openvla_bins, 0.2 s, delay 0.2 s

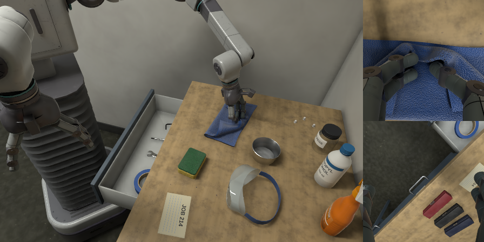R -271 65 535, -2 70 71, 89 -32 33, 126, tips 0 -75 146, 12 74 147, -12 74 147. L 223 -14 1002, 30 76 58, -50 64 -58, 15, tips 0 17 145, 12 -15 146, -12 -15 146. Camera 890, 2 -70 -71

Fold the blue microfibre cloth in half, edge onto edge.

128 128 128 128 128 128 255 128 128 128 128 128 128 128 128 128 126 129 127 126 127 128 65 128 131 128 128 125 128 128 123 128
